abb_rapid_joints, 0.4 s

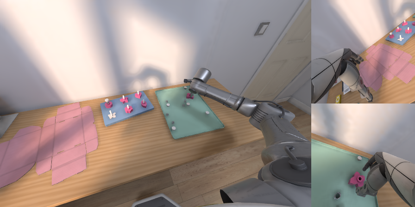R joints 38 58 -42 91 34 -70 64, 720 -451 48, 0 0 -100, 90 -43 0, 38, tips 12 13 134, 16 87 136, 7 47 80, -11 44 71. L joints -31 79 62 139 89 -85 33, 380 500 325, 0 0 -100, -100 0 0, 104, tips 9 10 133, 25 -112 135, 7 -113 135, -11 -113 131. Torso joints 655. Base. Head -15 44. Camera 132 -20 597, 69 -18 -70, -26 -97 0
T_ROB_R: MoveAbsJ [37.7,57.5,-41.5,91.3,34.5,-69.7,64.1], vmax, fine, tool0;
T_ROB_R: g_MoveTo 37.9;
T_ROB_R: Set_thumb [12.4,13.0,133.9];
T_ROB_R: Set_index [16.0,87.0,135.5];
T_ROB_R: Set_middle [6.8,47.2,80.1];
T_ROB_R: Set_ring [-10.5,43.5,70.8];
T_ROB_L: MoveAbsJ [-31.0,79.0,61.7,139.0,88.9,-85.5,33.3], vmax, fine, tool0;
T_ROB_L: g_MoveTo 103.7;
T_ROB_L: Set_thumb [8.8,9.9,133.1];
T_ROB_L: Set_index [24.9,-112.4,134.9];
T_ROB_L: Set_middle [6.5,-112.6,135.3];
T_ROB_L: Set_ring [-11.4,-113.3,131.3];
Set_torso [654.7];
Set_base [0.0,0.0,0.0];
Set_head [-14.9,44.3];

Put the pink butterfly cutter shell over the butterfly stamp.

T_ROB_R: MoveAbsJ [36.5,56.0,-42.1,89.4,32.6,-67.6,64.4], vmax, fine, tool0;
T_ROB_R: g_MoveTo 30.2;
T_ROB_R: Set_thumb [12.7,16.9,133.9];
T_ROB_R: Set_index [16.0,78.2,135.6];
T_ROB_R: Set_middle [6.8,47.2,80.2];
T_ROB_R: Set_ring [-10.5,43.5,70.0];
Set_base [-0.1,0.1,0.0];
